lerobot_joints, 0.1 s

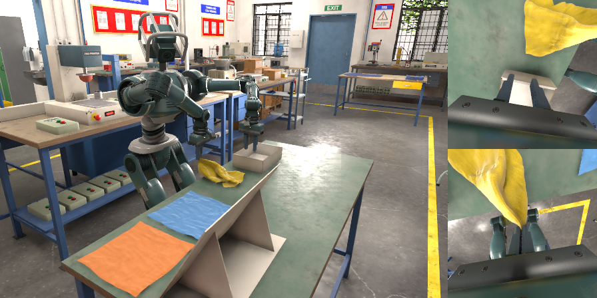R joints 110 25 -126 125 -83 58 -90, 309 -92 98, -9 0 -100, 0 -100 0, 2. L joints 95 19 -102 82 96 -80 -28, 503 62 138, -1 0 -100, -100 1 1, 34. Torso joints 401. Base. Camera 1121 -1183 621, -49 80 -33, 85 53 1
{"right_j1.pos": 110.0, "right_j2.pos": 25.4, "right_j3.pos": -125.7, "right_j4.pos": 124.9, "right_j5.pos": -83.4, "right_j6.pos": 58.0, "right_j7.pos": -89.7, "right_grip.pos": 2, "left_j1.pos": 94.8, "left_j2.pos": 19.4, "left_j3.pos": -102.4, "left_j4.pos": 82.5, "left_j5.pos": 96.2, "left_j6.pos": -80.3, "left_j7.pos": -28.5, "left_grip.pos": 31, "t1.pos": 401.2, "forward.pos": 0.0, "left.pos": 0.0, "turn_left.pos": 0.0}

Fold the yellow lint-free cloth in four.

{"right_j1.pos": 110.0, "right_j2.pos": 25.4, "right_j3.pos": -125.7, "right_j4.pos": 124.9, "right_j5.pos": -83.4, "right_j6.pos": 58.0, "right_j7.pos": -89.7, "right_grip.pos": 3, "left_j1.pos": 93.6, "left_j2.pos": 16.9, "left_j3.pos": -101.8, "left_j4.pos": 80.8, "left_j5.pos": 95.4, "left_j6.pos": -80.3, "left_j7.pos": -36.5, "left_grip.pos": 34, "t1.pos": 401.2, "forward.pos": 0.0, "left.pos": 0.0, "turn_left.pos": 0.0}
